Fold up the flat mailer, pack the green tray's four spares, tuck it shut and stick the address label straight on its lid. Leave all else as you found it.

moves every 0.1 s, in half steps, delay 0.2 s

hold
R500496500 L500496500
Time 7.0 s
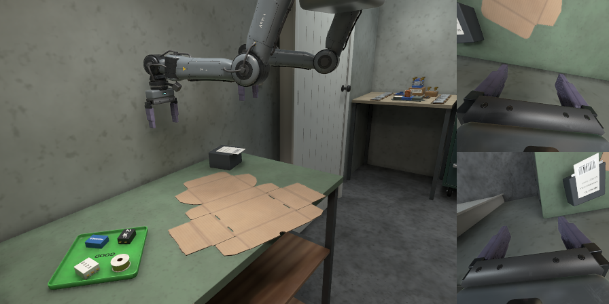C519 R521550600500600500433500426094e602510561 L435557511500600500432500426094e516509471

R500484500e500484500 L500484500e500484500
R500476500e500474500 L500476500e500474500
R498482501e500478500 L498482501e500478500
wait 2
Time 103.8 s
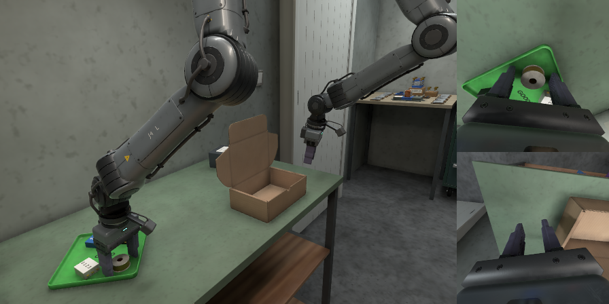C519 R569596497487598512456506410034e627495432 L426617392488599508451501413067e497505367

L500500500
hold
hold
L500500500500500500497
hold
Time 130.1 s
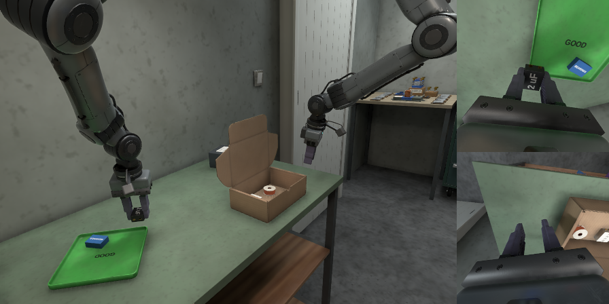C519 R569596497487598512456506410034e627495432 L434599420497599514401499485034e444480353

L588494505499464498500
L588498505502466499500
L588498505502466499500
L590498503500464500500
L586498506500464500500
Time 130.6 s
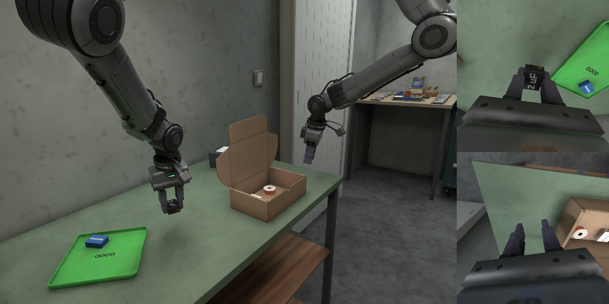C519 R569596497487598512456506410034e627495432 L458596421493599513412500452033e454482347

L587498510500466500500
L589496522500474500500e540528512
L590496534500482500500e532534527
L585496548e529540540
L586496558e527544555
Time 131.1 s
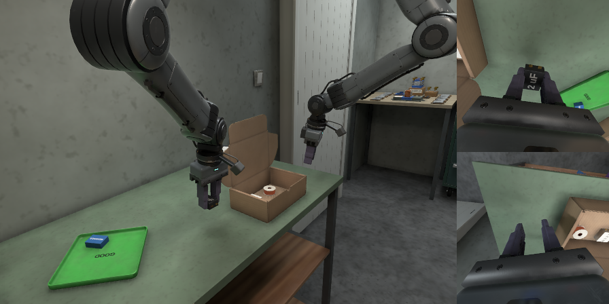C519 R569596497487598512456506410034e627495432 L483595425490599510430500428033e468489346

L583496563e524544566
L581496565e523544572
L582498567e529542577
L583498569e534538582
L581500570e539532583
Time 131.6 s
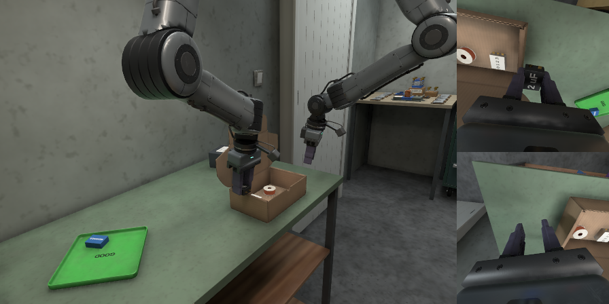C519 R569596497487598512456506410034e627495432 L507594441489599510432500427033e476501362

L578502568
L579500570
L578504568
L570526562
L557552551
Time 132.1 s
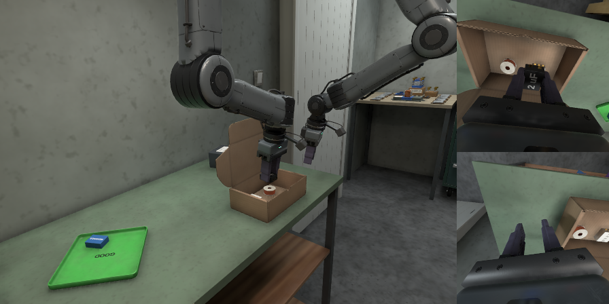C519 R569596497487598512456506410034e627495432 L529594461489599510432500427033e488509385

L533574531
L511584511
L502574499
L499556498502500499514
L499530498
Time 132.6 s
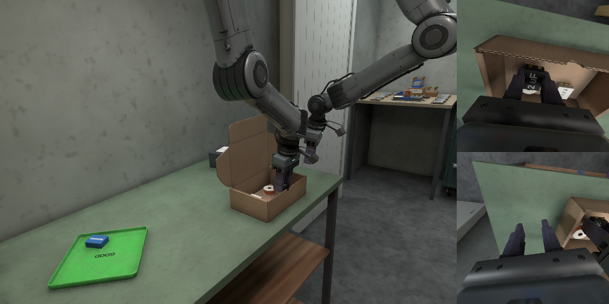C519 R569596497487598512456506410034e627495432 L540612470489599510432500427033e506509401

hold
hold
hold
hold
hold
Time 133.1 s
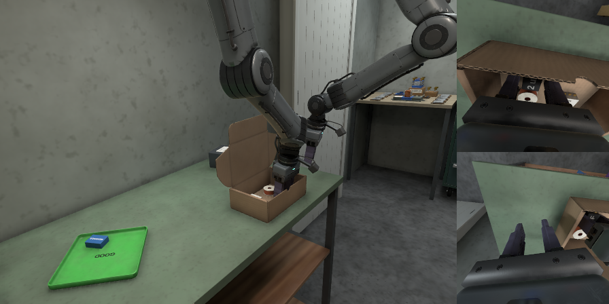C519 R569596497487598512456506410034e627495432 L540617470489599511432501427047e509508404

hold
L499454502e475506478
L496410499e453510457
L480404480498498501500e442508447
L463418462498494501500e434506447
L444448445500492500500e432500437
L426478433500490500500e437492426
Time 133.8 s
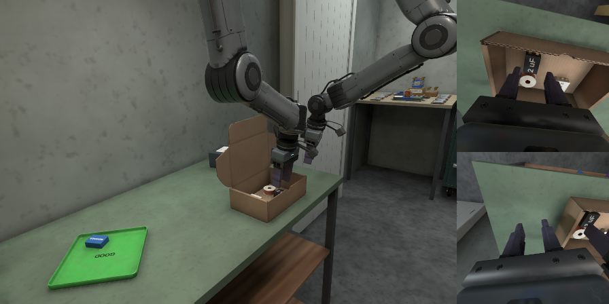C519 R569596497487598512456506410034e627495432 L538602469489599511432500427047e500510396

L418492426500488500500e445486419
L417494429500488500500e451480418
L419496428498490501500
L419498428500490500508
L417502431500490500500
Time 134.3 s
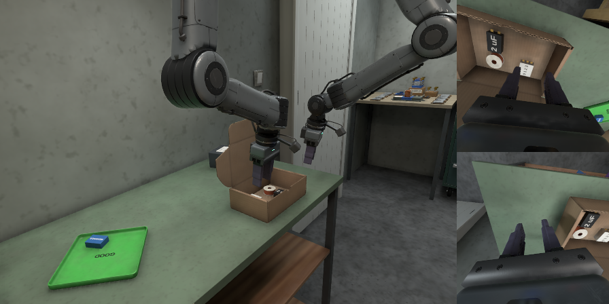C519 R569596497487598512456506410034e627495432 L518594451489599509440501420047e484507375

L416502431500490500500
L415502436501488502500e483458428
L413504436501488502500e485458438
L409506446500490500500e492462446
L405506453500490500500
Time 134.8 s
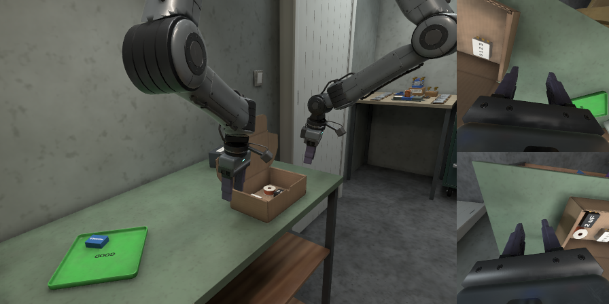C519 R569596497487598512456506410034e627495432 L495594432488599508448501415055e478496353

L400504467500490500500
L397504480500490500500
L393504487500488500500
L392504491500488500500
L392504491500490500500e486512518
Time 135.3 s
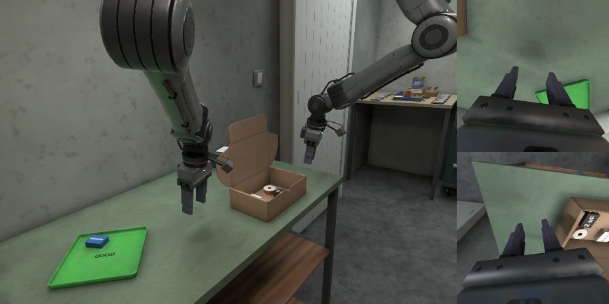C519 R569596497487598512456506410034e627495432 L468595421487599507457501410055e478489343

L393504493500490500500e478514525
L392504491500490500500e477516529
L395506493500490500500e473516532
L394504491500488500500e466514536
L394504491500488500500
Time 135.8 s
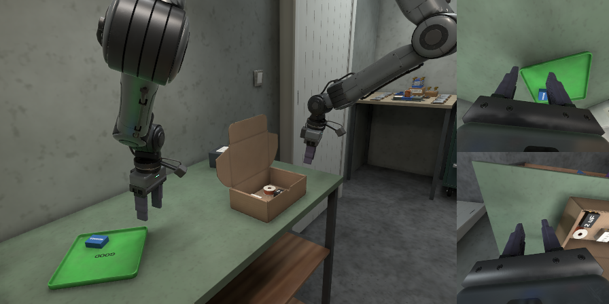C519 R569596497487598512456506410034e627495432 L437597418487599506466501406055e474492348

L394504491498490501500
L399506494498490501500
L420520494500492500500
L449534495500496500500
L479526497
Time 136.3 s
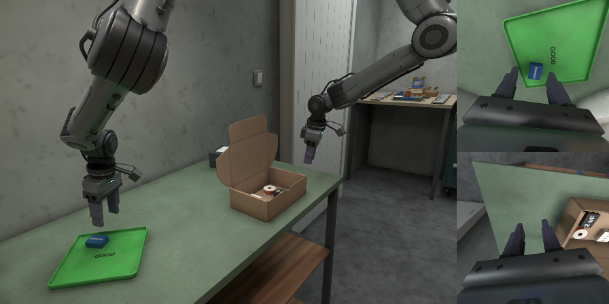C519 R569596497487598512456506410034e627495432 L408598416486599504477500403055e463496359

L494508500
hold
L500500500
hold
hold
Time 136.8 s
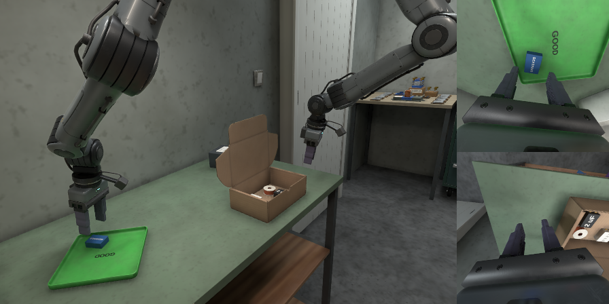C519 R569596497487598512456506410034e627495432 L401603415486599504478500402055e459496365

L502500499
L502500501
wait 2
L500500500
hold
L500518500500500500497
L498552501
L499566502
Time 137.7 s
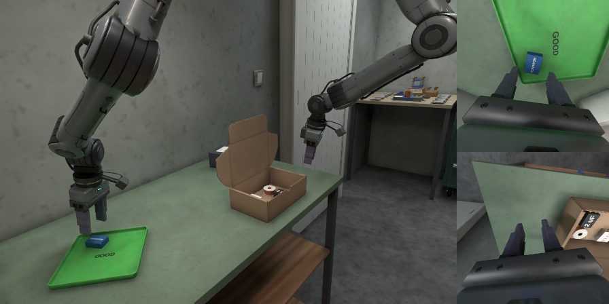C519 R569596497487598512456506410034e627495432 L401603416486599504478500402055e459497365

L499554502
L500532500
L500514500
hold
L500498500500500500497
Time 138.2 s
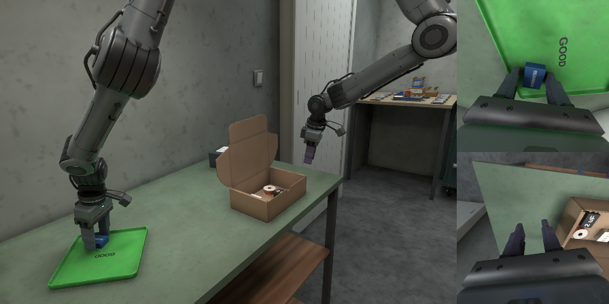C519 R569596497487598512456506410034e627495432 L401617416486599504478501402052e457499375

hold
hold
hold
L498500501500500500497
hold
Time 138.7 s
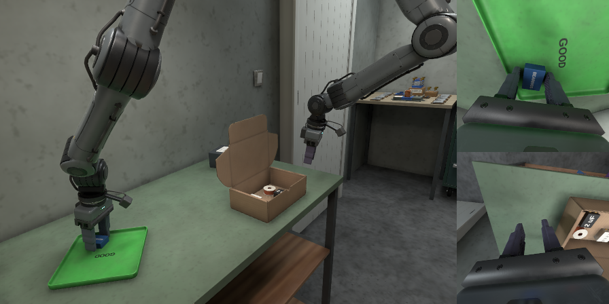C519 R569596497487598512456506410034e627495432 L401617416486599503478500402049e457499375

L500500500500500500497
hold
L500500500500500500497
hold
L500500500500500500497
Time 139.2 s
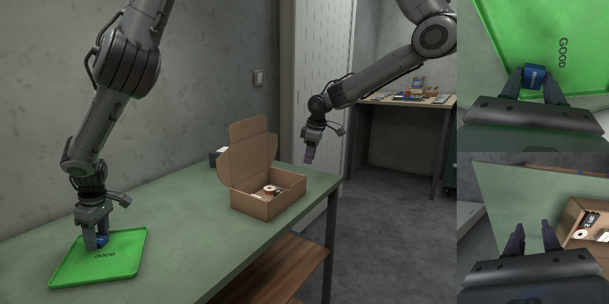C519 R569596497487598512456506410034e627495432 L401617416486599503478500402043e457499375

hold
L500500500500500500497
hold
L500500500500500500497
hold
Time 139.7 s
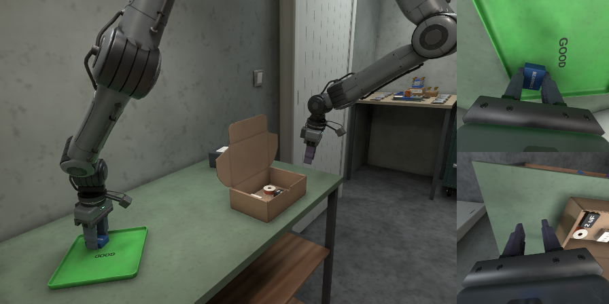C519 R569596497487598512456506410034e627495432 L401617416486599503478500402036e457499375

hold
L500494500
L500482500
L500466500
L499448498
L499452498
L500476500
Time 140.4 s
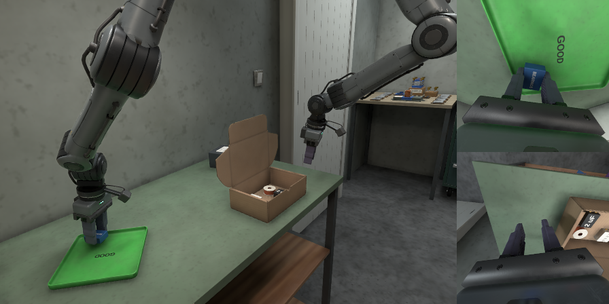C519 R569596497487598512456506410034e627495432 L401611416486599503478500402036e458499371

hold
hold
hold
L540480504500508500500e515492465
L580462506500516500500
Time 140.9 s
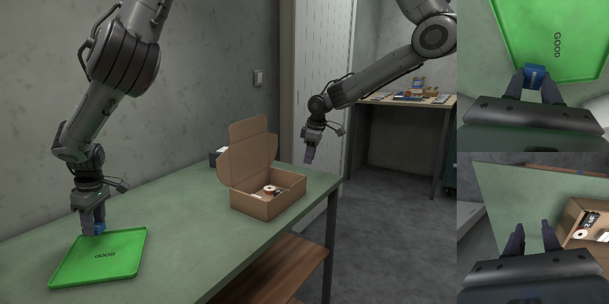C519 R569596497487598512456506410034e627495432 L401606416486599503478500402036e459497367

L598462503500518500500
L598466509500520500500
L600476509500520500500
L602486508500520500500
L603492508502520499500
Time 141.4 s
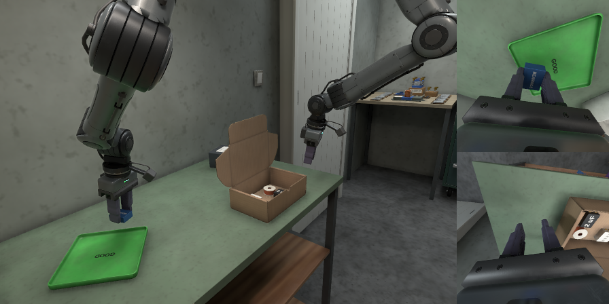C519 R569596497487598512456506410034e627495432 L424597418487599505463500407036e467494354

L603496508502518499500
L603498508500518500500e510484477
L602498510500520500500
L601498506500520500500
L603498508500520500500
